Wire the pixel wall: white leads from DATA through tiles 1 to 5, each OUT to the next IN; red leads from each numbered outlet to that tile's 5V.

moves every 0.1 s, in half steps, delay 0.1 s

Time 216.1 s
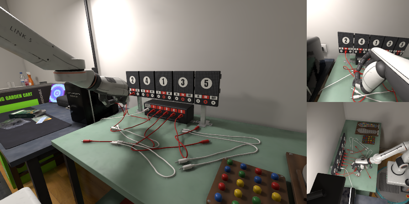C516 R451548419489584554585479549000t525553655i527579657m509564589r486561579l469560572e404459278

R565490495498558506500
R561492494495556507500
R558496495494554508500
R555498492496554509500
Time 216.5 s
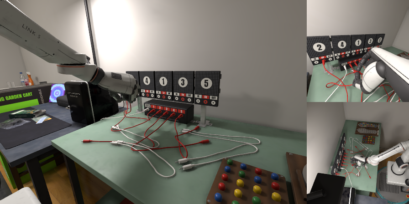C516 R465546418506584554598484515000t525553655i527579657m509564589r486561579l469560572e406457286

R553498491497556510500
R549500491496556512500
R547502489496556512500
R545504493496552512500
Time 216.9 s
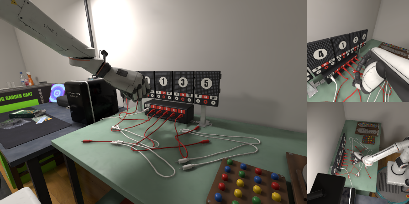C516 R478544415519586547597492475000t525553655i527579657m509564589r486561579l469560572e409457299

R544510504497544510500
R543514519496534509500
R545520540497522505500
R547522558499510502500
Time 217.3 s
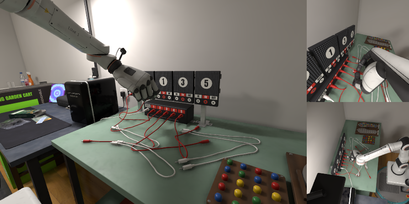C516 R490546415527589537581500441000t525553655i527579657m509564589r486561579l469560572e414460314

R543524560
R537520551
R526514536
R514508522
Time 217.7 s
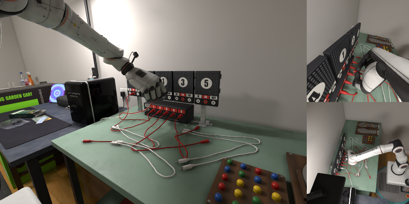C516 R500550427527590534578501437000t525553655i527579657m509564589r486561579l469560572e420466329

R503502510
Rt500505497i500494497
R497502500t500503498i500496498
Rm500500501r500500501l501499501
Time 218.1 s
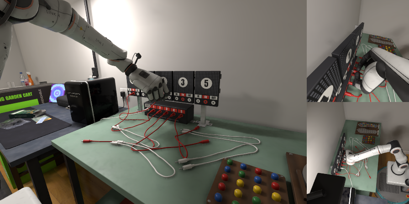C516 R502551430527590535578500437000t525553655i527578657m509564589r486561579l469560572e421467332

hold
Rr500499501
hold
R497500500
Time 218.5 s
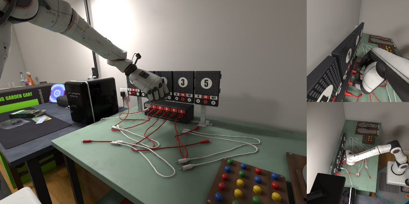C516 R502551430527590535578500438000t525552654i526578657m509564590r486561580l469559573e421467332

hold
hold
R500498503499500502500m500499501r500500501l501500501
R503498507495498504500
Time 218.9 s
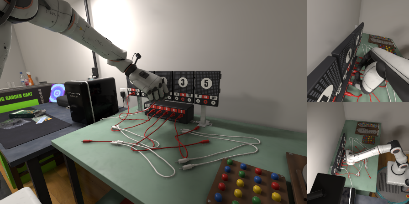C516 R502551430527590535578500438000t525552654i526578657m509564590r486560581l469559573e421467332

R506498509493496503500
R507498510495496504500
R506498509
R503498507
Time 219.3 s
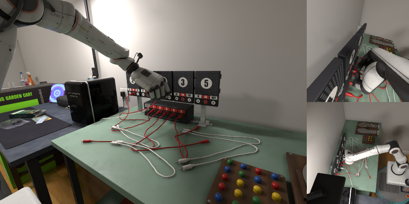C516 R503551431524592532579500439000t525552654i526578657m509563591r486560582l469559574e423468334

R499496504
R498494503
hold
R499500502
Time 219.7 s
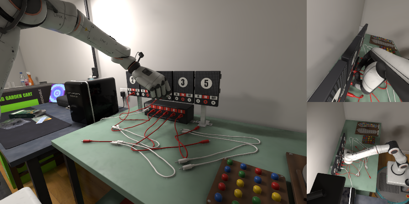C516 R504550432524592532580501439000t525552654i526578657m509563591r486560582l469559574e423469335

R500502500
R502504501
Rt501504498r500500499
Rt501505498
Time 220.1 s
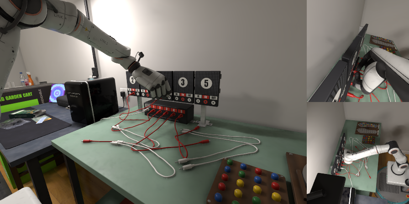C516 R504550432524592532580500439000t524552654i526578657m509563591r486560582l469559574e423469335

R498500503i501495498m500501499l500500499
R498500503498500499500t501506497i501494497r499501498
R499500502t502507497l500501499
Rt502508496i501493496m500500499
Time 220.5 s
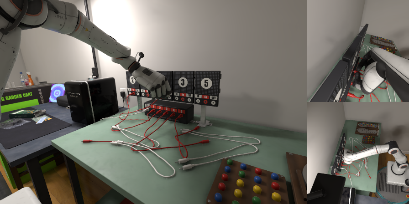C516 R504550433524592532580500439000t524552654i526578657m509564590r486560581l469559573e423469336

Rt502509496i502492496
hold
hold
Ri501492496
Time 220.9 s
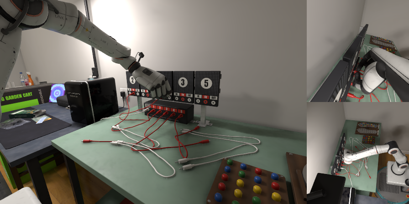C516 R504550433524592532580500439000t524553654i527579657m509564589r485561580l469560573e423469336

hold
hold
Rt503516492i503485491m500500502r500499501l501499501
Rt504525486i505477485
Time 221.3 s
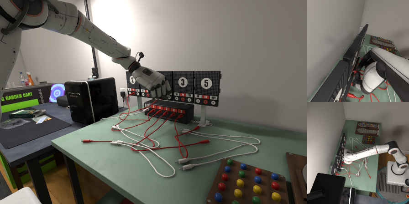C516 R504550433524592532580500439000t524553654i526579657m509564589r485561580l469560573e423469336

R499502502t505527484i506474482m500500501
R499500504t505528484m500500499r500501499l500500499
R501502506i506473482l500501499
R503502507
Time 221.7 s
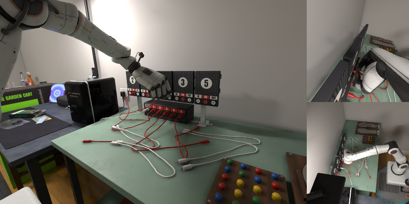C516 R504550433524592532580500439000t524553654i526579657m509564591r485560581l469559573e423469336

R503500510m500500499
R503498512
R507496515
R507496515
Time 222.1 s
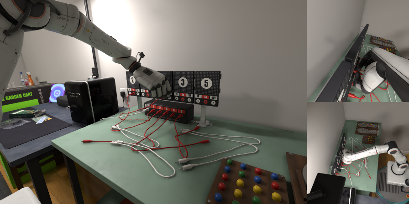C516 R505550434524592531579500439000t524553655i526579657m509564589r486561580l468559572e424470337

hold
hold
hold
hold
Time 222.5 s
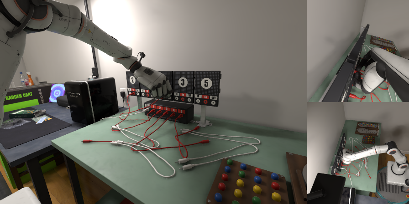C516 R506550434524592531579500439000t523554655i526579658m509564589r486561580l468559572e424471338

Rt506526484i506474481
R499500504t503513493i503486492
R496500502t500499500i500499500
R496502502i500501500
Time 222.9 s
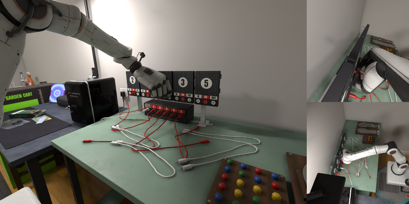C516 R506550434524592531579500439000t523554655i526579658m509564589r486561580l468559572e424471338

R496502502t500498500i500502500
R496504499t500497500i500503500
R493506495t500496500i499504500
R492508494500498500500i499504500
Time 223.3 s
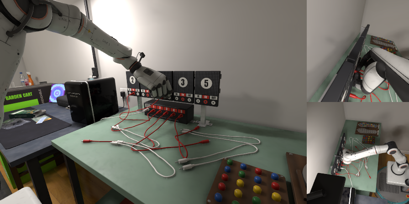C516 R506550435524592532580500439000t524552655i526580658m509564589r486561580l468559572e424470338

R492508494t500499500i499503500m500500502r500499501l500499501
R493506495500498500500i500501499m500499508r500497504l501497504
R493506495t501500500m500497510r500496506l502496506
Ri500499499m499498511r500498509l501498507
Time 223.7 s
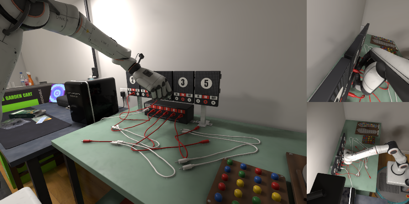C516 R504552433524592532580500440004t523549655i525585658m509563592r486560581l468558574e423470336

Rm499500507
Rm499502505r500499504l501500503
Rm500501503r500500503l501500502
Rm500500503r500500503l501500502
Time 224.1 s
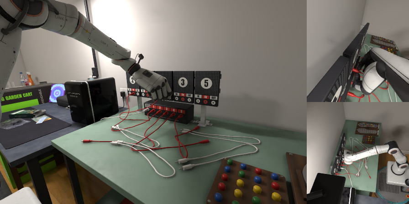C516 R504552433524592532580500441003t524549655i525585657m509561602r486557590l469556581e423469336

Rr500500503l501500503
Rr500500502
hold
hold
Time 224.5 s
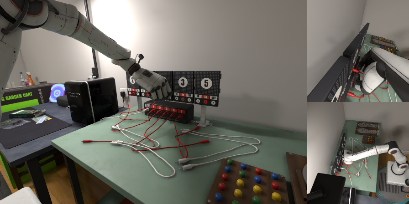C516 R504552433524592532580500441003t524549655i525585657m509561605r486557593l470555584e423469336

hold
Rt500505500i501495500
hold
Ri501495500
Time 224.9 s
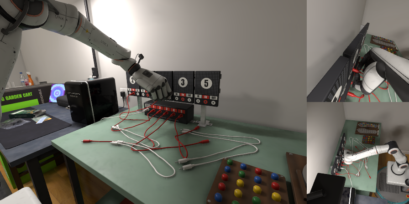C516 R504552433524592532580500441002t524550655i525584657m509561605r486557594l470555584e423469336

Rt501504498i501494497m500501499r500500499
Rt502514492i503485491m500500496r500501496l500501497
R497500500t504524486i505476484m500500495r500500496l501500496
Rt504526485i505475483m500500495r500500496l501501496
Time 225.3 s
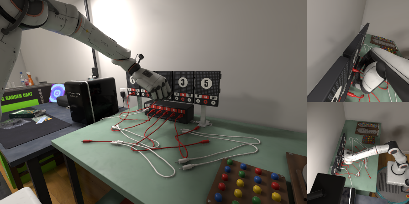C516 R504552433524592532580500441000t525553654i526581657m509562604r486557592l470556584e423469336

Ri505474483m500500495r500500496l501501496
Ri506475484m500500496r500500496
Rm500500496r500501496l500501497
Rm500500496r500501496l500501497
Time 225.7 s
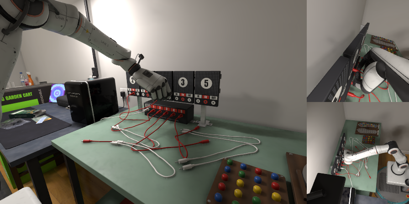C516 R504552433524592532580500440000t525554653i526580656m509562597r486557587l470557578e423469336

Rm500500496r500501496l500501497
R497498500m500500496r500501496l500501497
R499496502
R500494507m500501497r499502498l500501498
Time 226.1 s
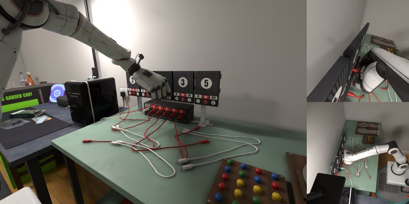C516 R504552433524592532580500440000t525554653i526580656m509562592r486558582l469558574e423469336

R503494512500498500500
R506492516
R507492517m500501499r500502499
hold
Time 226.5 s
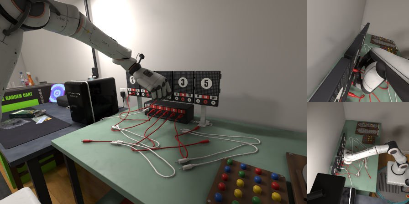C516 R505552433523592532580500440000t522555653i526580656m509563589r486560580l469559573e424470337

hold
hold
hold
hold
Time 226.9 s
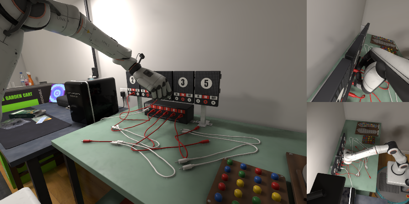C516 R505552434523592532580501440000t521555653i526580656m509564589r486561580l469559572e424470337

R500496510
R498498506
R496498502
R496500499
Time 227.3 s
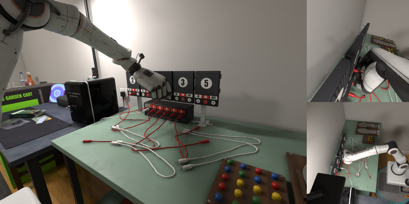C516 R505552434524592532580500440000t521555653i526580656m509564589r486561580l469559572e424470337

R498500503
R500500507
hold
R500500507
